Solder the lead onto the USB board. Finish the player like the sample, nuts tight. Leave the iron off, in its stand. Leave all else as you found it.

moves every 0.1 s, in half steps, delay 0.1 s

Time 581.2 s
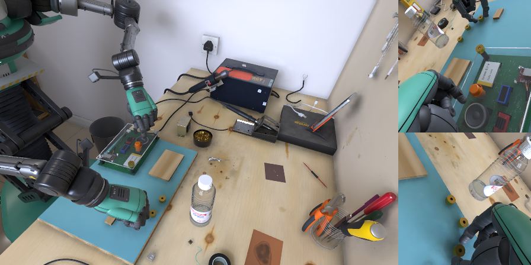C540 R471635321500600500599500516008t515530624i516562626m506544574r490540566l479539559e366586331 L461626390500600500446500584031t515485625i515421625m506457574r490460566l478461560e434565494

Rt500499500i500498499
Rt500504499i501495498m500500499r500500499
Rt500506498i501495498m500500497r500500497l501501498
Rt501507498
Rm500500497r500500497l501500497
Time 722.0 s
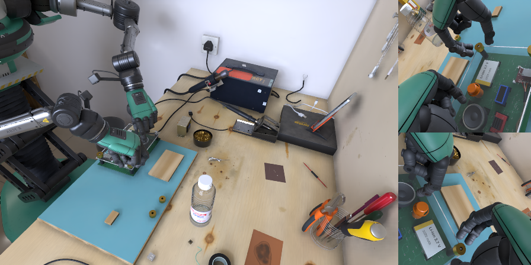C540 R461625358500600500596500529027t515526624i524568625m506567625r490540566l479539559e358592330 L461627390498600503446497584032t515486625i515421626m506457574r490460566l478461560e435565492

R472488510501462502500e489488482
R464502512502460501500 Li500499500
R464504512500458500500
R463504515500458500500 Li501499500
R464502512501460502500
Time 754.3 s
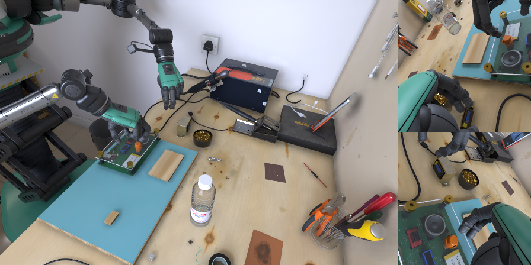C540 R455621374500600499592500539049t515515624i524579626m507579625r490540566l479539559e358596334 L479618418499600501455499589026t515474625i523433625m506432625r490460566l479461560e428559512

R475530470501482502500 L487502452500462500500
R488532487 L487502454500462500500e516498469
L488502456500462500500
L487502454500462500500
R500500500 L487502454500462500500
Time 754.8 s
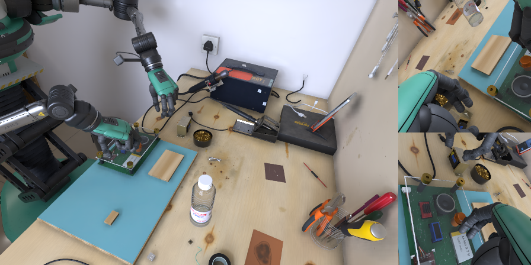C540 R452626370500600500589501546049t515515624i524579626m507579625r490540566l479539559e354597332 L476618406499600501428499570026t515474625i523433625m506432625r490460566l479461560e432560504

L487504454500462500500
L487504454499462498500
L489510460499466498500
L491518469500476500500
L493522483500486500500
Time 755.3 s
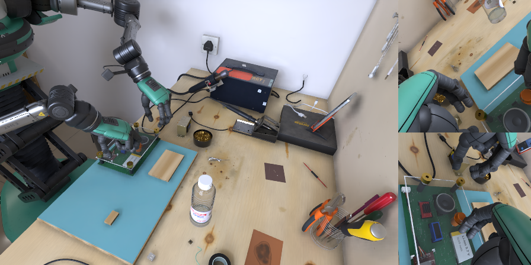C540 R452626369499600500589501546049t515515624i524579626m507579625r490540566l479539559e354597332 L473620395500600500411500546026t515474625i523433625m506432625r490460566l479461560e435563491

hold
hold
hold
L500500500
R498504501
R498510501
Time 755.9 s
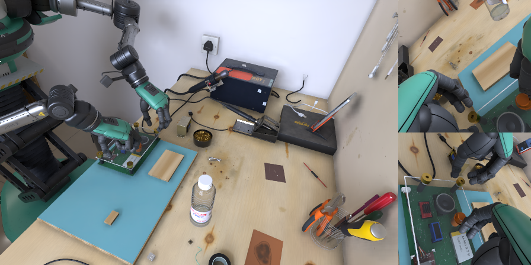C540 R452626370500600500589501546049t515515624i524579626m507579625r490540566l479539559e354597332 L473622395500600500410500544026t515474625i523433625m506432625r490460566l479461560e435564490

R500514500
R500514500
R498514499500500500500
R498514499
hold
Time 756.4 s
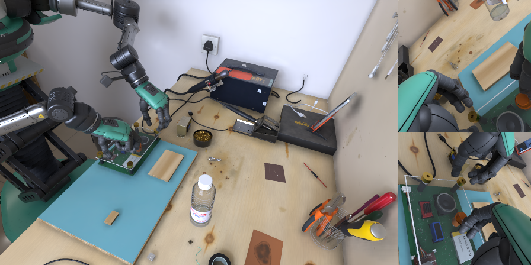C540 R452627370501600500589499546049t515515624i524579625m507579625r490540566l479539559e353598332 L473622395500600500410500544026t515474625i523433625m506432625r490460566l479461560e435564490

Ri500501500
hold
R499516498t501499500i499502500 L506508498
L510516497t500498500i500501500m500502500
Rt501499501 L508522498t500495499m500503499r500500499
Rm500501501 L504520499t500499500m500502500
R498516499i500502501 L502514499
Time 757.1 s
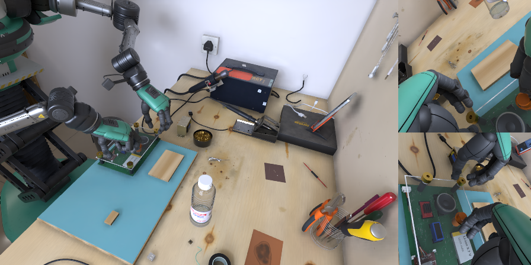C540 R452627370501600500589499546050t515514624i523579625m507579625r490540566l479539559e353597332 L474625394500600500410500544022t515471624i523434625m506434625r490460566l479461560e435566489

Lt500501500
hold
R498516499m499501500 Lt500497500i500502500m500503500
Lt500496500i500504500m500505500
Lt500496500m500505500
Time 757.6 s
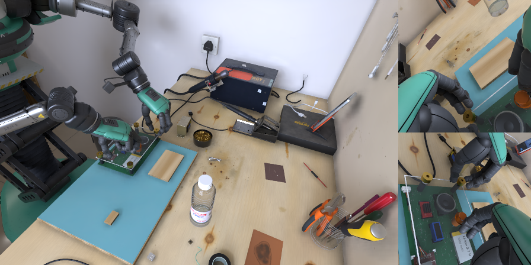C540 R452627370501600500589499546050t515515625i523579626m506579625r490540566l479539559e353597332 L474626394500600500410500544020t515471624i523435625m506436626r490460566l479461560e435566489

Ri501501500 Lt500496500i500504500m500505500
Rm501500500 Lt500496500i500504500m500505500
Lt500501500i500504500m500505500
Rt501498500 Lt500499500i500501500m500501499
Lt501492498i500502499m500503498l500500499
Lt501485495i499504498m500506496r500500497l500500498
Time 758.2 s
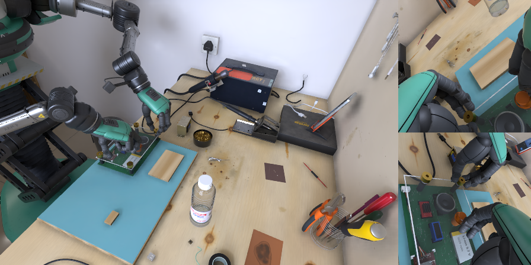C540 R452627370501600500589499546050t515514625i524579625m507579625r490540566l479539559e353597332 L474626394500600500410500544012t515468625i524440625m506442625r490460566l479461559e435566489

Rt500498500 Lt502481493i499507497m500508496l500500497
Lt502483494r500500497
Lm499508497r500500497l501499497
Li498507498r500500497
Lr500500497l501499498
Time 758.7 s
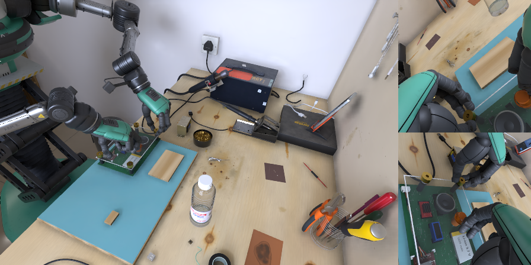C540 R452627370501600500589499546050t515514624i524579625m507579625r490540566l479539559e353598332 L474627395500600500410500544009t515465624i524440625m506443625r490460561l479460555e435566489

Lr500500497l500500498
Rm499500500
Lr500499498l500500498
hold
L503500497
Lr499499499l500499499
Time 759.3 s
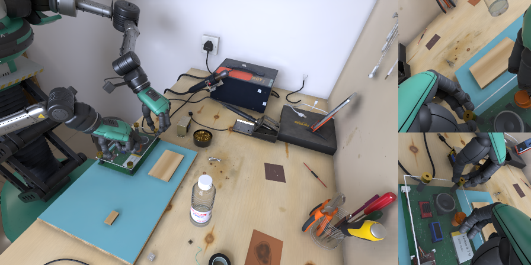C540 R452627370501600500589499546050t515514624i524579625m506579625r490540566l479539559e353598332 L474627395500600500410500544009t515466624i523440625m506443625r491459558l479460552e435566489

Rt499498500m501500500
hold
Lr500499499l500499499
L502500499500516500500e501490510
L502500499500548500500
L504498499500572500500
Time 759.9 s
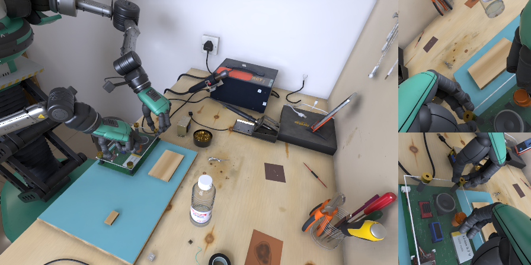C540 R452627370501600500589499545050t515514624i524579625m507579625r490540566l479539559e353598332 L474627394500600500414500551009t515466624i523440625m505444625r490458556l478458551e435566489

L504498499498582501500
L501498498498582501500
L503498497498582501500
L503498497498566499500t498484494i499508497m500505497r500499500
Rt499498501 L501498498498536499500
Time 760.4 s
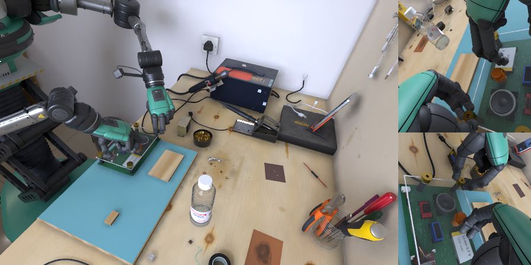C540 R452627370501600500589499545050t515514624i524579625m507579625r490540566l479539559e353598332 L474627394500600500471500596008t517466624i523440625m505445625r490458556l478458551e435564493

hold
hold
hold
L502498499502532499500t497490497i499505499m501503499
L502498499502564499500
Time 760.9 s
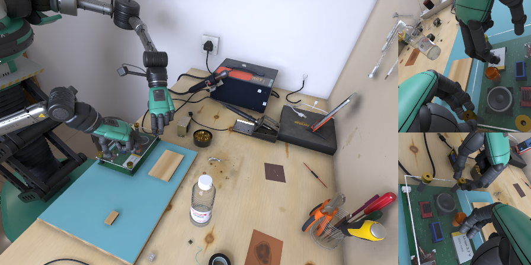C540 R452627370500600500589500546050t515515625i524579625m507579625r490540566l479539559e353597332 L474627394500600500482500598008t517465624i524440625m506444625r490457556l478458550e435565492

L501498498500582500500t497489496i499506498e506512448
Ri500501500 L501500498500584500500t497487495i499508497m500505497
Rt500498500 L501500498499584498500t498485495m499506497
L499500498499578498500m499507497
L499498498500552500500t499485495
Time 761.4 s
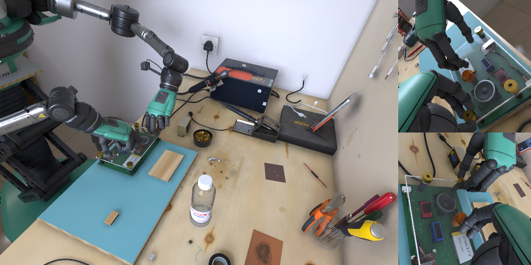C540 R452627370500600500589500546050t515514625i524580625m507579625r490540566l479539559e354597332 L474627394500600500545500589008t515465624i524440625m506443625r490457556l478458550e436567480

hold
Rt500498500
hold
Lt499490497i499505499m500504498
Lt500497499i500502499m500501499
Rt500498499m499501500 L500500500t500501500i500499500m500499500
Lt500501500m500499500
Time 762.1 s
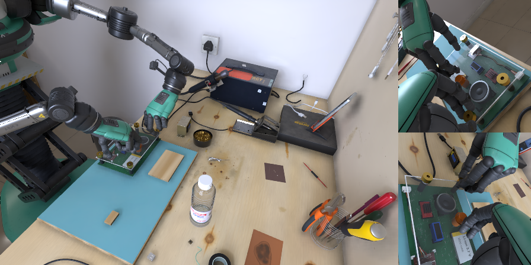C540 R452627370501600500589500546050t515514624i524579625m506579625r490540566l479539559e353598332 L474626394500600500558500581010t515467624i524440625m506443625r490457556l478458550e436567472

Rt500498500 Lt500501500i500498500m500498500
Lt500502500i500497500m500498500
Rt500499501 Lt500503500i500497500m500497500
Ri501500500 Li500499500
Rm501500500 Lt500501500m500496500r500502503l500501501
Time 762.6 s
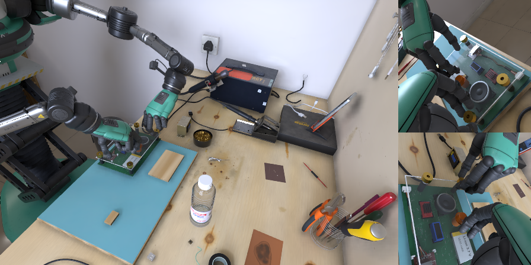C540 R452627370501600500589499546051t515514624i524580625m506580625r490540566l479539559e353598332 L474626394500600500558500581017t515470624i524437625m506439626r490457556l478458550e436567472

Li500499500r500502507l500502505
L500500500500494500500r500500505l500502504
L502500499500462500500m501499500r500500502l501501506
L502500501500426500500r500500502e500494583
L502500501500406500500l501500504
